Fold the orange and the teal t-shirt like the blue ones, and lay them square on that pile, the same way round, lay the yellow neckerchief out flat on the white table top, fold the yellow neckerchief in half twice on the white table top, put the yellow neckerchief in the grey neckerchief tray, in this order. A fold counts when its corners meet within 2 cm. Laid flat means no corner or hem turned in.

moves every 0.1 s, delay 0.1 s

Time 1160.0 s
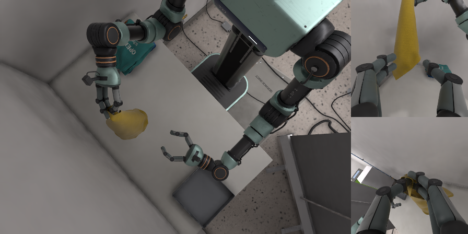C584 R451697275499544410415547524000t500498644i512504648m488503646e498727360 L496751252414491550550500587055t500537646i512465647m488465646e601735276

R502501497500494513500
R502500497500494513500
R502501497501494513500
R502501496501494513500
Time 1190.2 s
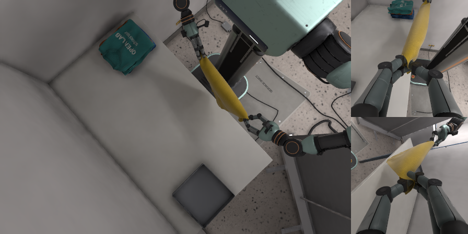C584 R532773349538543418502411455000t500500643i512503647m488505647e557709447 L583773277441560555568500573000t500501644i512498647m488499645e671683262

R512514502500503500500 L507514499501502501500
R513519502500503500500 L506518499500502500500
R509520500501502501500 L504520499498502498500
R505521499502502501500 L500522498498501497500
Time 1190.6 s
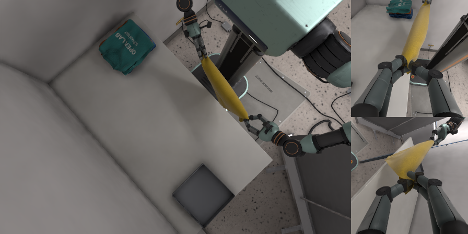C584 R535778350535542417500411455000t500500643i512503647m488505646e562709445 L584777277442559556570500572000t500501644i512498647m488499645e672691269

R503522499502502501500 L498523496498501497500
R502522498502502501500 L497523495498501497500
R502521498502502501500 L496522495497501497500
R501520498502503501500 L495521495497501498500
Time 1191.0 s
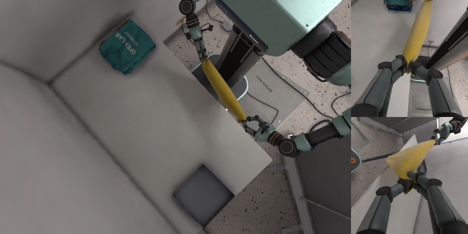C584 R536786351533545417500412453000t500500643i512503647m488505646e564711441 L583786276445563555570500571000t500501644i512498647m488499645e669703278

R500519498503504501500 L493520494498501498500
R498518498503504501500 L490519494498502498500
R497516497502503501500 L487516493498502498500
R495514497502503501500 L485515493498501498500
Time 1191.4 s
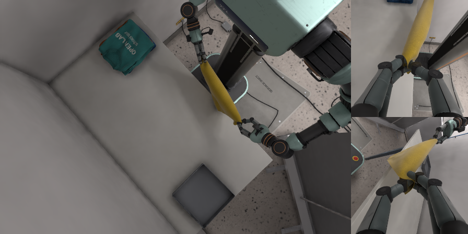C584 R536794350528548417498413450000t500500643i512503647m488505646e565714438 L580793275447566554572500570000t500501644i512498647m488499645e663713283

R495513497502503501500 L484514493498501498500
R494512497502503501500 L484513493
R494511497502503500500 L484512493499501498500
R493509497502503500500 L483511493499501498500
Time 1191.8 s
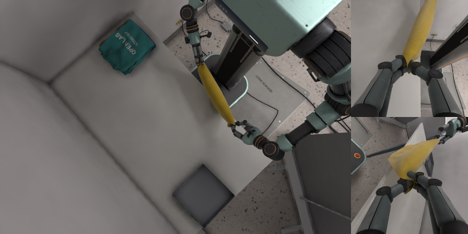C584 R533799350524550417497415448000t500500643i512503647m488505646e564716436 L573798272449568553573500569000t500501644i512498647m488499645e655721286

R493508497 L483510493498502499500
R492508497501502501500 L482509493498501499500
R492507497502502501500 L482508493499501499500
R494506497502502501500 L484507494499501499500
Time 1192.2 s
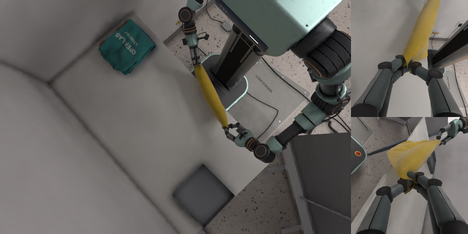C584 R530803349522551417496416447000t500500643i512503647m488505646e562718434 L566802269452570552574500568000t500501644i512498647m488499645e646727287

R495504497501502501500 L488505495499501499500
R497503497 L493504496
R499502498 L496503497499500499500
hold
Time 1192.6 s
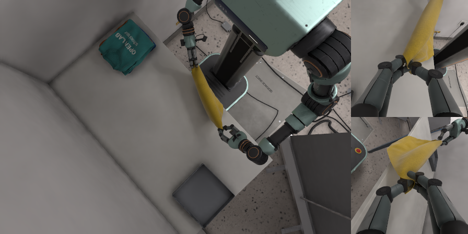C584 R527804348519553417495416445000t500500643i512503647m488505646e561719434 L560804268453571552574500567000t500500644i512498647m488499645e640730286

hold
hold
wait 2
R500500499
hold
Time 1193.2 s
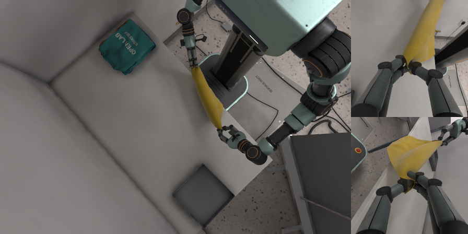C584 R527804348519553417495416445000t500500643i512503647m488505646e561719433 L560804267453572551574500567000t500500644i512498647m488499645e639731287

hold
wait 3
R501502498500501500500 L499503499
R500503498 L497504498500501500500
R498505497501501500500 L494507496
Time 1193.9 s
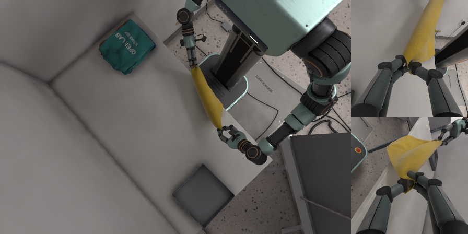C584 R526805348519553417495416445000t500500643i512503647m488505646e561719434 L559804267453572551574500567000t500500644i512498647m488499645e639731287

R496507496501502500500 L492509495
R494509495501503500500 L488510494499502499500
R493510496502503501500 L486511494
R492510496502503501500 L485511494499502499500
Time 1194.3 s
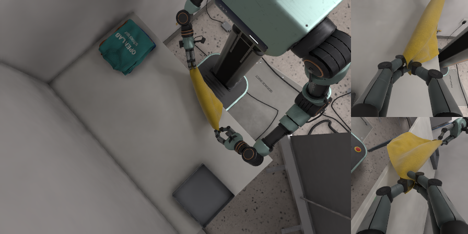C584 R524807347517554417493417445000t500500643i512503647m488505646e560721432 L556806266454572552575500566000t500500644i512498647m488499645e634733286

R493510496 L485511494
R493509495501503500500 L486510493499502500500
R493509495502503500500 L486510493
R492508495502503501500 L485510494499502499500
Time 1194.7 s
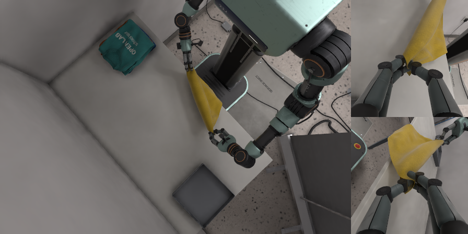C584 R521811346514555418492418443000t500500643i512503647m488505646e558723430 L549810263456573552576500565000t500500644i512498647m488499645e625735285

R492507495502503501500 L485509494
R492507496501503500500 L484509494499501499500
R491507496501503500500 L484508494499502500500
R491507496501503501500 L484508494
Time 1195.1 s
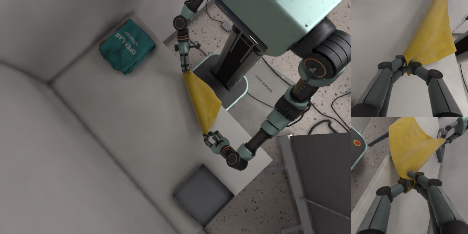C584 R517814344510557419490419442000t500500643i512503648m488505646e556725428 L543813261457574552577500563000t500500644i512498647m488499645e616736282

R491507496502503501500 L484508494500502500500
R491506495501503500500 L484508494
R491506495501503500500 L484507494500502500500
R491506496501503500500 L484507494
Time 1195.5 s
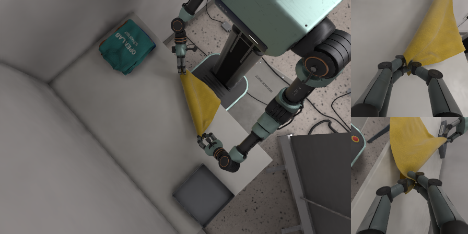C584 R512817343507558419488420441000t500500643i512503648m488504646e554727426 L536816259459574553579500561000t500500644i512498647m488499645e606736279

R490505495501503501500 L484507495499502500500
R491504496501502501500 L485506494
R493503497501502500500 L488506495500501499500
R496502498501502500500 L491504497500501500500
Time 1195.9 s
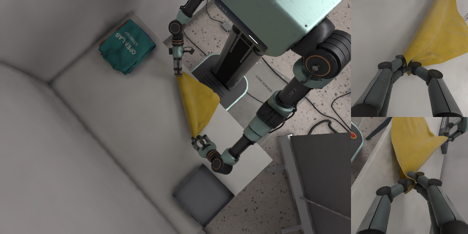C584 R508819341504559420486421441000t500500643i512504648m488504646e552729424 L529818257460574554580500560000t500500643i512498647m488499645e597734275

R498502498 L495503498
hold
hold
L501502499
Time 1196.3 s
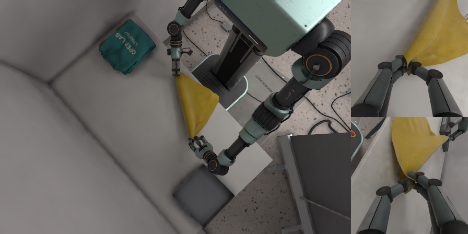C584 R506819341503560420485421440000t500500643i512504648m488504646e551730423 L526819256460574554581500559000t500500643i512498647m488499645e593732273

hold
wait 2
L500503499
hold
hold
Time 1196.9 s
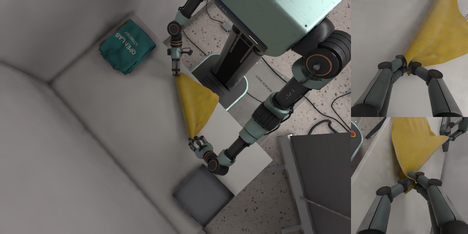C584 R506819341503560420485421440000t500500643i512504648m488504646e551730423 L526819256460574554581500559000t500500643i512498647m488499645e593732273

hold
L500502499
hold
hold
L501502499
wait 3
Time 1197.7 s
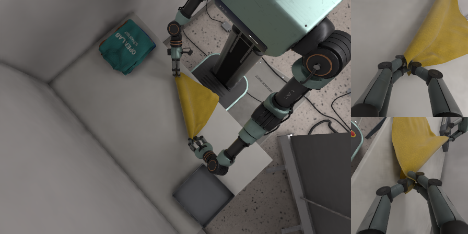C584 R506819341503560420485421440000t500500643i512504648m488504646e551730423 L526819256460574554581500559000t500500643i512498647m488499645e593732273

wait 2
L502504500t500479486i500521487m500516491
L503505500t500493494i500508493m500504496
L503506501t500512501i500490499m500489501
L503506501t500520502i500483499m500483501
L503504501t500522504i500482500m500481503
